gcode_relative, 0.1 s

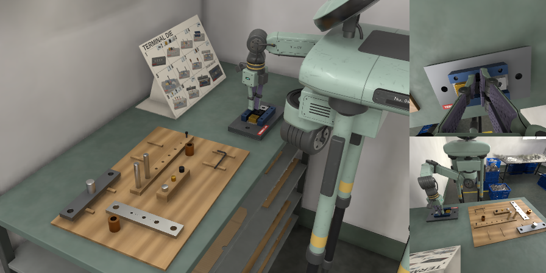R 505 -247 917, 0 0 -100, -20 -98 0, 8. Base. Camera -77 1091 1707, 43 -72 -54, -86 -51 1

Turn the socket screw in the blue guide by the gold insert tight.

G91 G1 X0.6 Y0.6 Z0.0 A0.0 B0.0 C-12.5 S0.0
